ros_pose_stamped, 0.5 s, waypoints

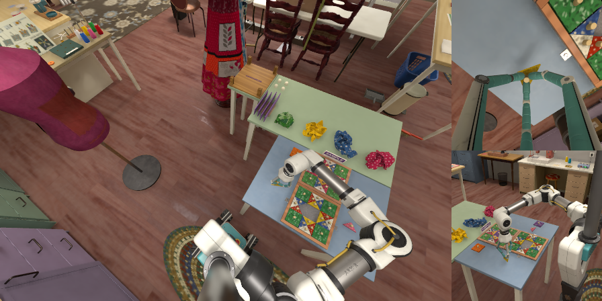R 493 4 72, 0 0 -100, -88 -47 0, 8, tips 0 -11 199, 9 5 199, -9 5 199. Base. Camera 87 40 1039, 33 31 -89, 68 -73 -1
pose: {position: {x: 0.4933, y: 0.0044, z: 0.0724}, orientation: {x: -0.857, y: 0.516, z: 0.000, w: 0.002}}
gripper: {position: 0.0085}
thumb: {thumb_x: 0.0000, thumb_y: -0.0114, thumb_z: 0.1989}
index: {index_x: 0.0091, index_y: 0.0047, index_z: 0.1990}
middle: {middle_x: -0.0092, middle_y: 0.0045, middle_z: 0.1988}
base: {forward: 0.0000, left: 0.0000, turn_left: 0.000}

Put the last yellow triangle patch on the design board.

pose: {position: {x: 0.4912, y: -0.1232, z: 0.0731}, orientation: {x: -0.987, y: 0.164, z: -0.001, w: -0.001}}
gripper: {position: 0.0000}
thumb: {thumb_x: 0.0000, thumb_y: -0.0076, thumb_z: 0.1979}
index: {index_x: 0.0023, index_y: 0.0016, index_z: 0.1968}
middle: {middle_x: -0.0033, middle_y: 0.0016, middle_z: 0.1969}
base: {forward: 0.0000, left: 0.0001, turn_left: 0.000}
